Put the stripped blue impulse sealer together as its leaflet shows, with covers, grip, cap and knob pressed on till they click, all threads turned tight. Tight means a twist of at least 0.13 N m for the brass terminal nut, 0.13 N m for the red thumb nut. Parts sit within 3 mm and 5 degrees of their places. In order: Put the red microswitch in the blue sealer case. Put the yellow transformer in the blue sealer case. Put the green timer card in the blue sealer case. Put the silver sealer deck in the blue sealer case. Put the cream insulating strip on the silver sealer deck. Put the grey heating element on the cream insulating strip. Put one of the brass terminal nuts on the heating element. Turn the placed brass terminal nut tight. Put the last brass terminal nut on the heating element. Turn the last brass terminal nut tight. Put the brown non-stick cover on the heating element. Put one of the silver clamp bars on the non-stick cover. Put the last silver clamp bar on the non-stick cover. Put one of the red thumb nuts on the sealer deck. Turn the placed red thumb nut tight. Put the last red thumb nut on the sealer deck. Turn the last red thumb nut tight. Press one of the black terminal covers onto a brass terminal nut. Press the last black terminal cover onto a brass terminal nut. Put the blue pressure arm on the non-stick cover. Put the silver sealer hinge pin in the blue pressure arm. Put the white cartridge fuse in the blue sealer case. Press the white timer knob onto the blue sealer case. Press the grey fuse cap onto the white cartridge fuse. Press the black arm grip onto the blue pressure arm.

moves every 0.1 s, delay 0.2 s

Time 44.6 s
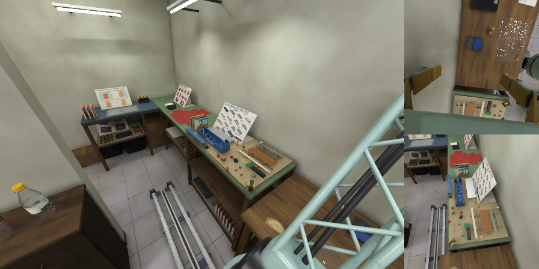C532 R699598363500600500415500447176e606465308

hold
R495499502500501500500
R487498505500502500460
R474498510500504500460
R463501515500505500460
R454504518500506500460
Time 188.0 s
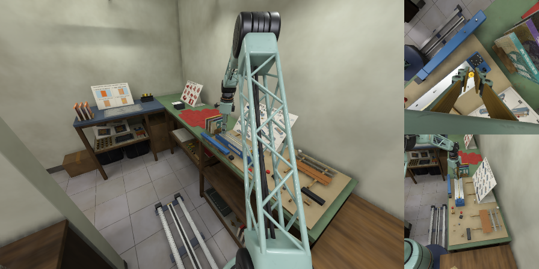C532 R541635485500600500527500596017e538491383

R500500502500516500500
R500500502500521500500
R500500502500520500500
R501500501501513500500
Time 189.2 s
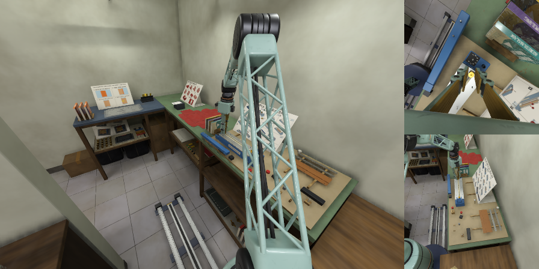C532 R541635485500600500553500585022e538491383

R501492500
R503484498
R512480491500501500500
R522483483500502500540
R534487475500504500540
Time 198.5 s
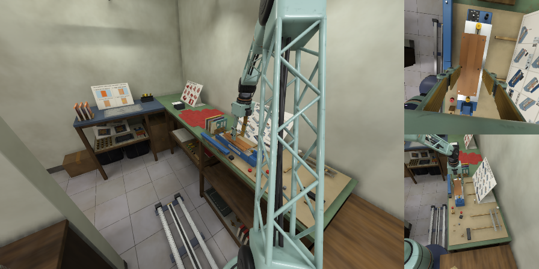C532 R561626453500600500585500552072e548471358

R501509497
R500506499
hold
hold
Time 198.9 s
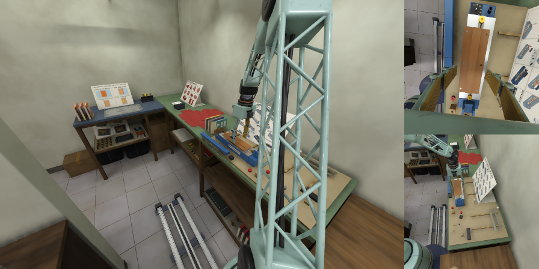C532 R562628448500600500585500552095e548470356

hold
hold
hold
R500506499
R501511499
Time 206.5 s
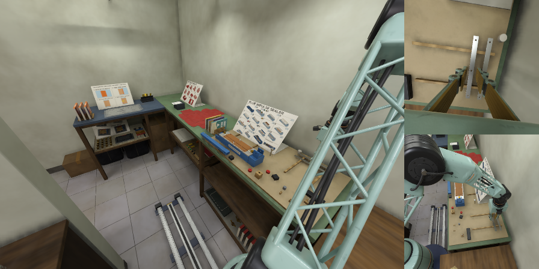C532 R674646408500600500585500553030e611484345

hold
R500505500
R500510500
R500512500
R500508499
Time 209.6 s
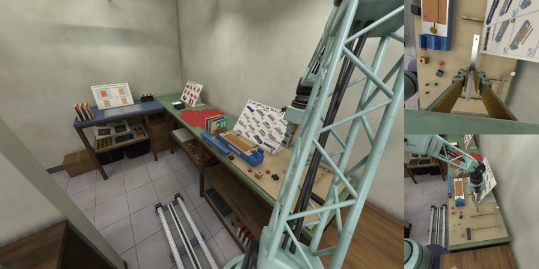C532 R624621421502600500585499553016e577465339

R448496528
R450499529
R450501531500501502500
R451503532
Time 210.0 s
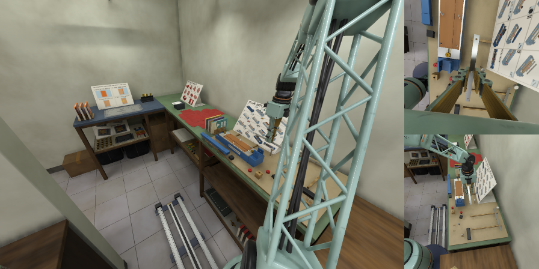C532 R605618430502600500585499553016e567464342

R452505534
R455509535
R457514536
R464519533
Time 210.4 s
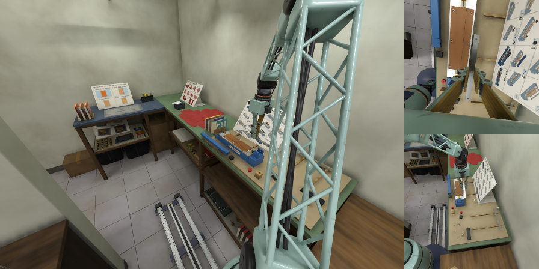C532 R585619443501600498585500552016e558467350

R472521527
R483520518
R491516510
R497510504
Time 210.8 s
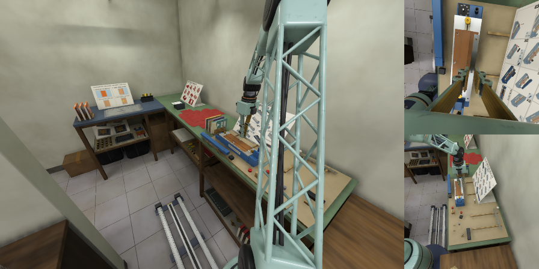C532 R569627457501600498585500552016e552474362

R499507501
hold
hold
hold
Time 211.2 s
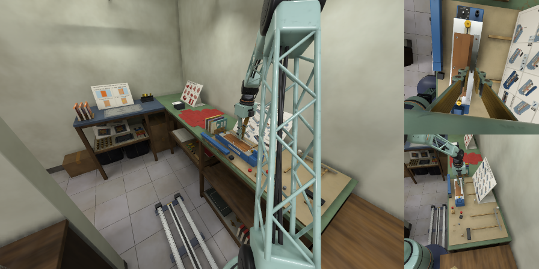C532 R568631458500600499585500552016e552476365

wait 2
R500503500
R500506500
R500508500
R500506500501500500500
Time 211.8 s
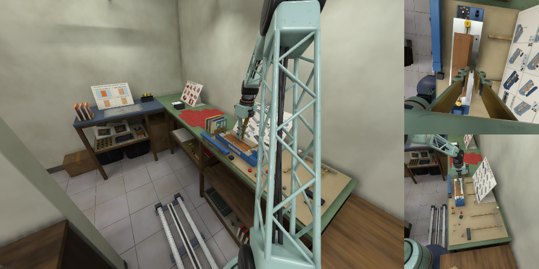C532 R568632458500600499585500552016e552476365

R500506500
R500505500
R500504500
hold
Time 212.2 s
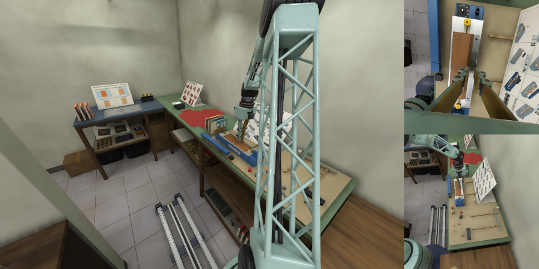C532 R568635458500600500585500552016e552477366

hold
R500500500500500500510
R500500500500500500506
hold
hold
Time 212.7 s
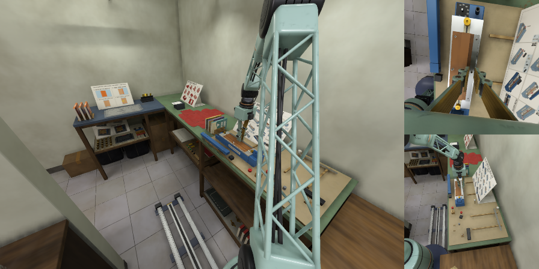C532 R568635458500600500585500552018e552478367

hold
hold
R502493499
R506483497
R516474493
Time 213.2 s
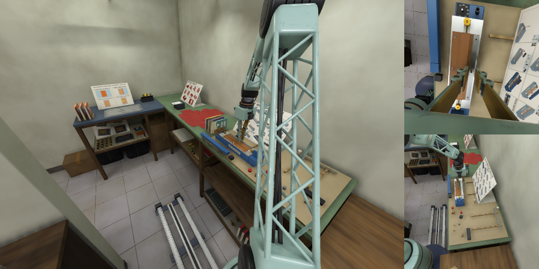C532 R568635458500600500585500552022e552478367

R528472490500500500508
R540475486
R546478483
R549485481
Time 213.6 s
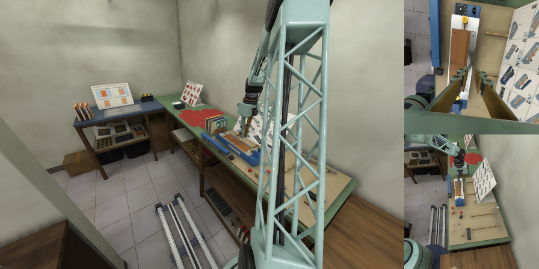C532 R572628457500600501585499552022e555474361

R551489481
R551492481
R552495481
R552497480
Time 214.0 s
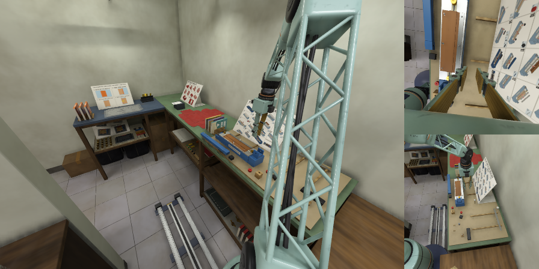C532 R594619448499600501585500552030e564470353

R552499480
R552501480
R552503481
R552505481499499498500
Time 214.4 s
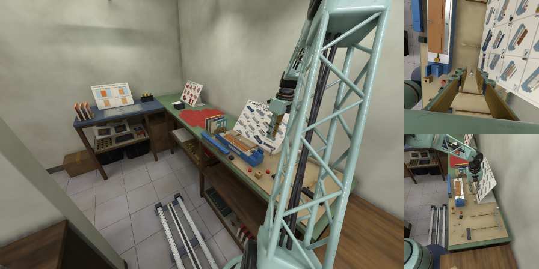C532 R615617440499600501585501552030e574470349

R551506481
R551508481
R551510481
R551513481
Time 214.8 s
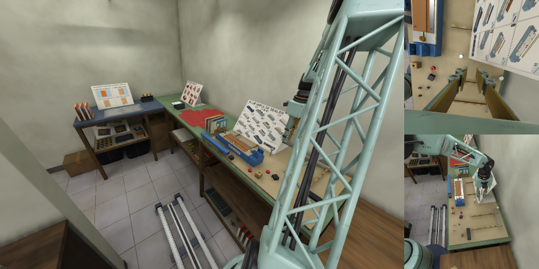C532 R636619432499600500585501553030e584472346

R550514481
R549517481
R548521482
R546526484
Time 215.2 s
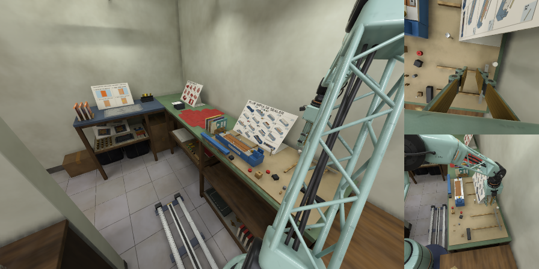C532 R657623424499600500585501553030e596476345

R542530485
R533533488
R524532491
R513526495
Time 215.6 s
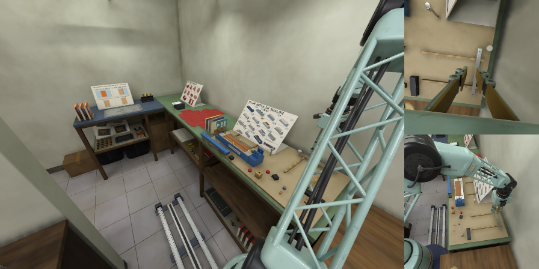C532 R676633417498600500585501553030e609484346

R506519498
R501511500
R500507501
hold
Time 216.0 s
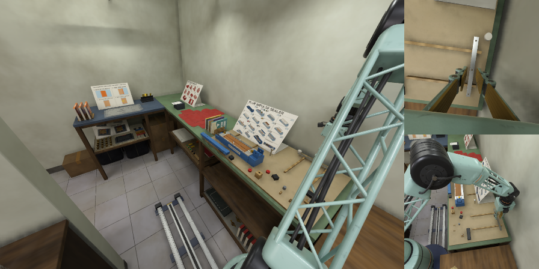C532 R683644414499600500585501553030e616489347

R500501500
hold
hold
hold
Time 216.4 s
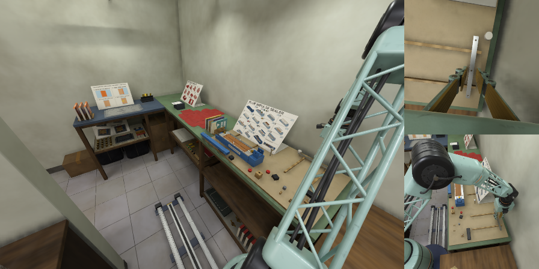C532 R683646414500600500585500553030e616490348

R500506500
R500511500
R500512500
R500507500
R500503500
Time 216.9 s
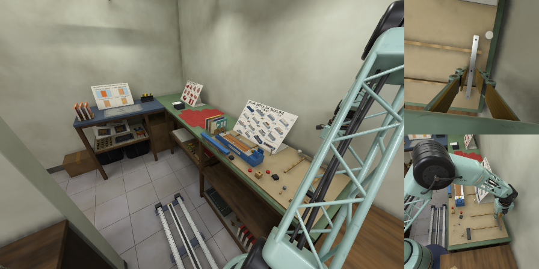C532 R683648414500600500585500553030e617491349

hold
hold
R500500500500500500478
hold
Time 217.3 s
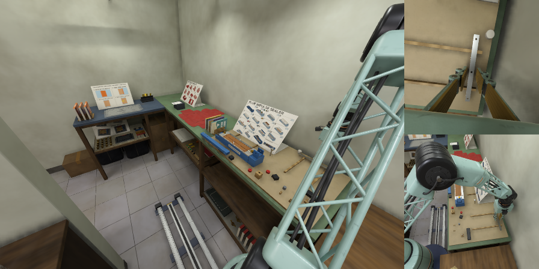C532 R683650414500600500585500553030e618492349

hold
hold
hold
hold
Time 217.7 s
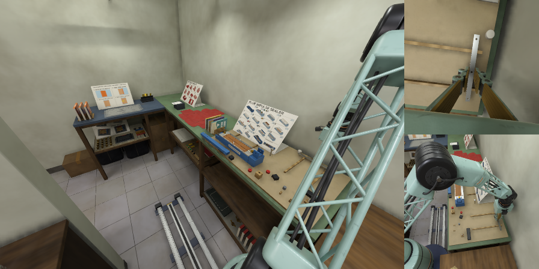C532 R683650414500600500585500553016e618492349

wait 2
R500491500
R499480500
R494467499
R486461499
R473461499
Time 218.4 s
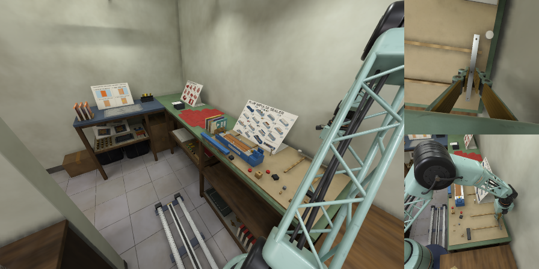C532 R683648414500600500585500553016e616490348

R461465500
R453472501
R448477503
R446481504
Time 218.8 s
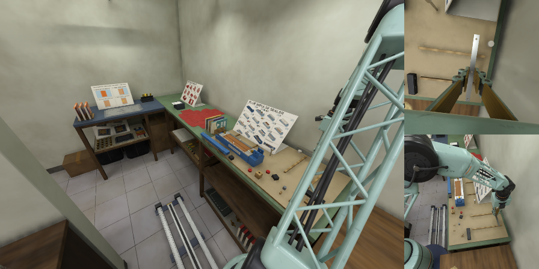C532 R676633414501600501585499553016e606479343

R445484505
R445487507
R445489509
R445491510
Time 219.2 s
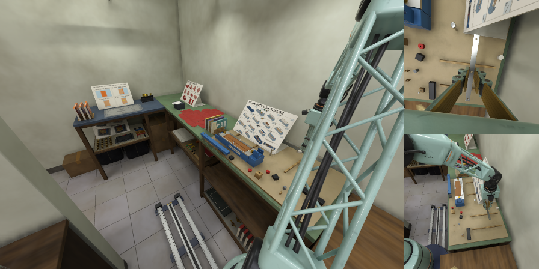C532 R651623416502600501585498553016e591470339

R444492511
R445494513
R445496514
R445497516
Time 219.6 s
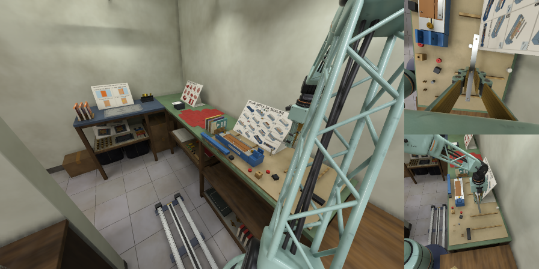C532 R629619420502600500585498553016e578465338

R445498517
R446499519500501502500
R446500520
R447502521
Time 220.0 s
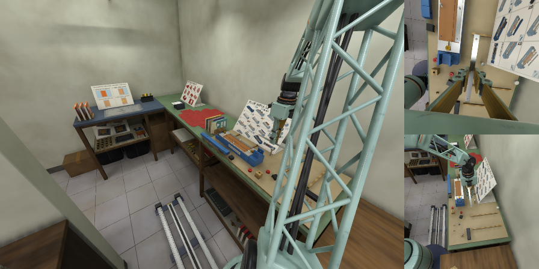C532 R606617426502600500585498553016e566463339

R447504522
R448506524
R448508525
R450512526
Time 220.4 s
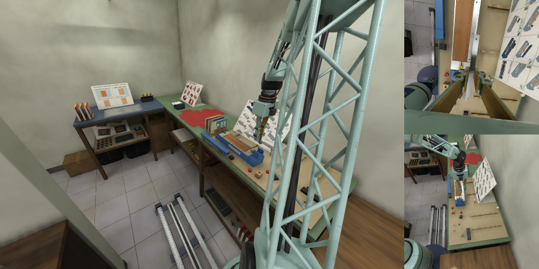C532 R585618434502600499585499552016e557463343

R452516527
R460519525
R468520520
R481519513
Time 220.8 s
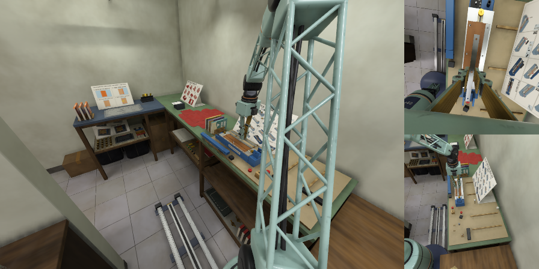C532 R564622444502600499585499552016e548467352

R490515507
R497511503
R499506501
R500503501
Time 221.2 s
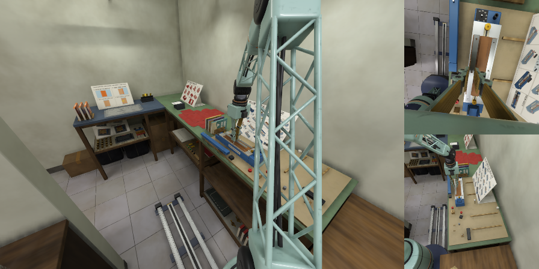C532 R555629450501600499585500552016e545471359

hold
hold
hold
hold
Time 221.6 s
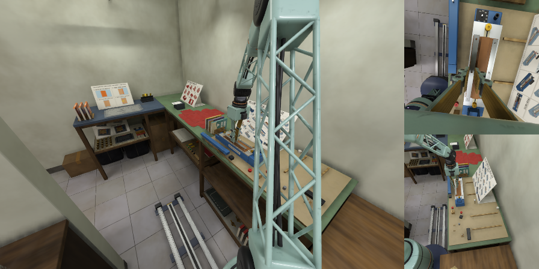C532 R555631450500600500585500552016e545472360

R500502500
R499505500
R499507500
R500507500
R500506500
R500506500
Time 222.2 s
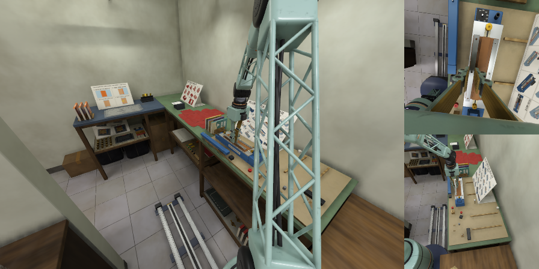C532 R554633451500600500585500552016e545472361

R500504500
hold
hold
R500501500500500500510
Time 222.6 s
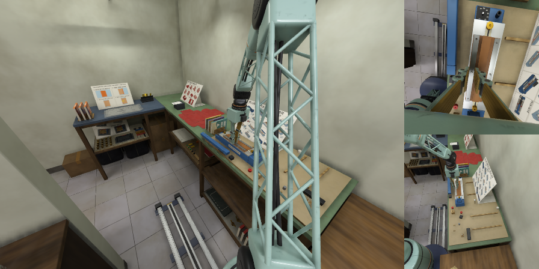C532 R554635450500600500585500552016e545473362

R500501500500500500506
hold
hold
R500501500
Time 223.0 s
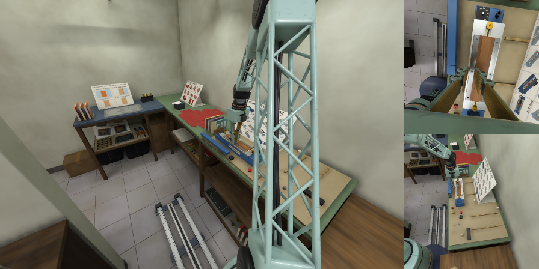C532 R554635451500600500585500552025e545473362

hold
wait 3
R501493497500498501500
R503486492500496501508
R506481481500491500500
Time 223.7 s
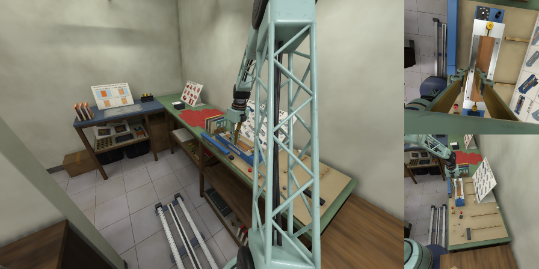C532 R554635450500600500585500552022e545473362

R508483471500486500500
R510487464500483500500
R511491462499481500500
R510496462499481500500
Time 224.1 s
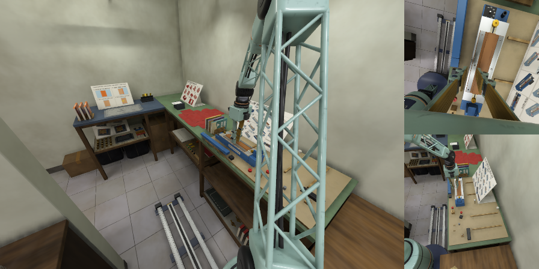C532 R556629443500600500578500562030e546468354

R510499461499481500500
R511502461499481499500
R510505462498481499500
R510507462498481499500
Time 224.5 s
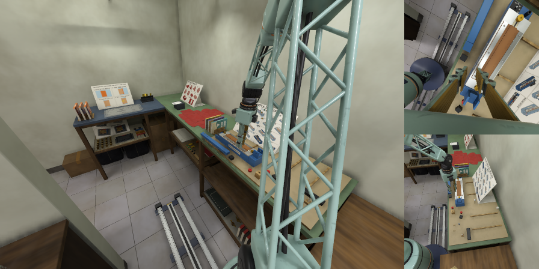C532 R561627428499600502559499581030e547461341

R511511462498481500500
R511516461498481500500
R510522464498483500500
R507527473499487499500
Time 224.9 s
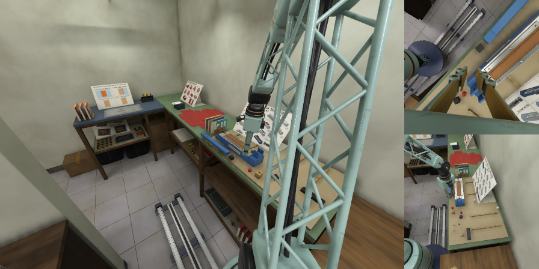C532 R565629412500600501534499594030e549457333

R504529483499492499500
R502524492499496499500
R501516497
R500508500
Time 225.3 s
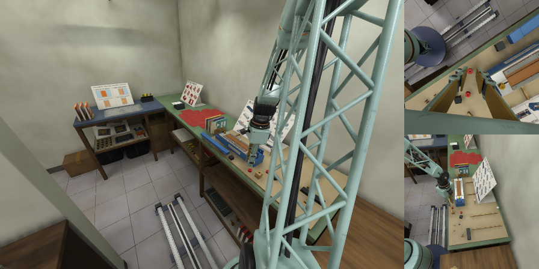C532 R568640400500600501515499599030e552458334

R500505501
hold
hold
R500500500
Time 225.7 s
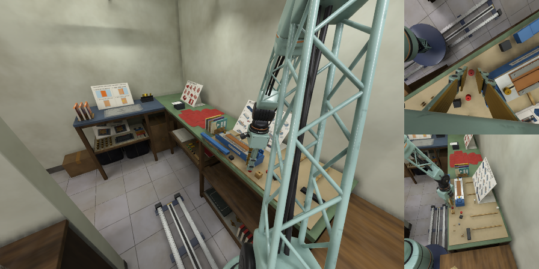C532 R568645399500600500514500599030e553460338

hold
hold
R500506500499500500503
R500512500
R500515501
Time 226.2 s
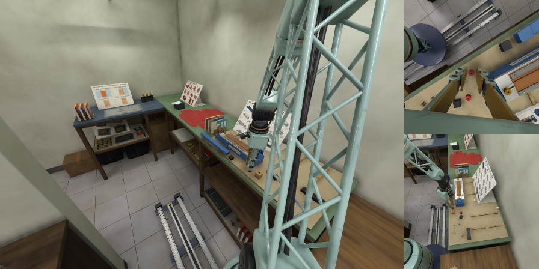C532 R568645400500600500514500599030e553460339

R500513500
R500511500501500500500
R500508500
hold
